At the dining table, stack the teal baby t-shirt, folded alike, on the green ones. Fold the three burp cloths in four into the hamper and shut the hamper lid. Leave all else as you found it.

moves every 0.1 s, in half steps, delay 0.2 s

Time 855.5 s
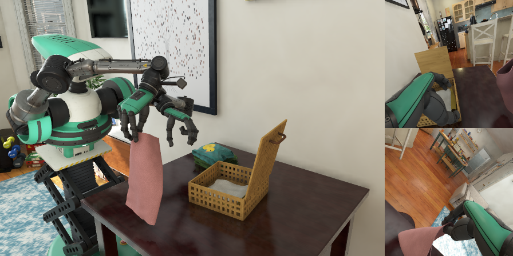C518 R457575459484599499441490420000t514539625i525549625m507552626r490543556l478541551e394532490 L489595500502588452409521536060t515491624i524416625m506416625r490460566l479461560e490592607

L488472490489500506500
L486472489486500508500
L484472487486500508500
L484476487488498508500
L484480485488498508500
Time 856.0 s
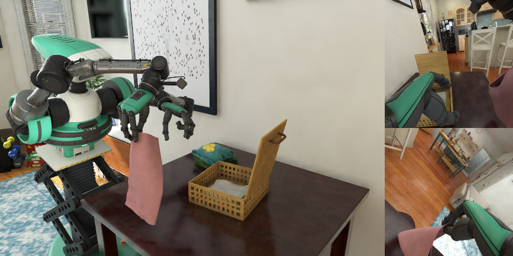C518 R457575459484599499441490420000t514539625i525549625m507552626r490543556l478541551e394532490 L486587497498583444408520533060t515491624i524416625m506416625r490460566l479461560e490592605

L483482483487500506500
L482488485487500506500
R500502502 L482492485486500508500
L483496483488498508500
L483500481489498506500
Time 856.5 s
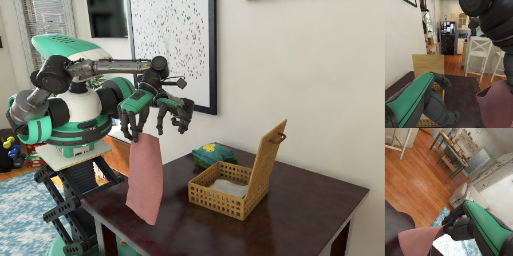C518 R457575459484599499441490420000t514539625i525549625m507552626r490543556l478541551e394532490 L481581493493575434406518530060t515491624i524416625m506416625r490460566l479461560e490593601

L482502476491500503500
L485502473496500501500e499496473
L485502469495500503500e499494469
L487502469495500503500
L487504469
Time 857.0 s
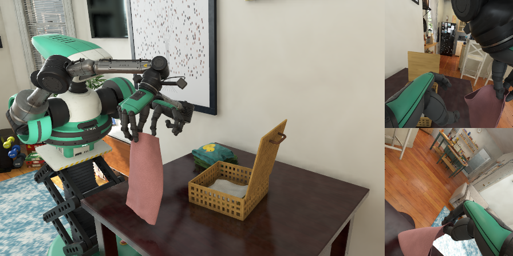C518 R457575459484599499441490420000t514539625i525549625m507552626r490543556l478541551e394532490 L477581486490569428405515528060t515491624i524416625m506416625r490460566l479461560e489595595

L487502469496500501500
L489506470
L489508472
L488510474
L490512478
